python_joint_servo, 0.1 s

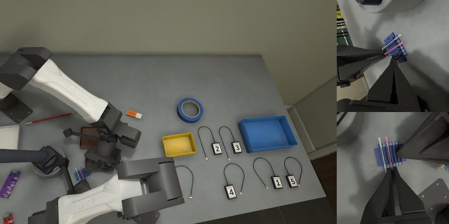R joints 140 -15 149 55 113 -106, 19 -126 797, 38 19 -91, 87 -40 28, 8. L joints 74 39 87 51 44 -3, 52 -107 798, -67 -24 -70, 70 10 -71, 0. Camera -8 -309 1578, 48 13 -87, 56 -80 19
right.servo_j([2.436, -0.255, 2.609, 0.962, 1.974, -1.857])
right.gripper.move(0.008)
left.servo_j([1.290, 0.684, 1.511, 0.884, 0.775, -0.053])
left.gripper.move(0.000)

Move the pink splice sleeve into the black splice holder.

right.servo_j([2.426, -0.255, 2.618, 0.948, 1.974, -1.867])
left.servo_j([1.290, 0.685, 1.520, 0.881, 0.773, -0.054])
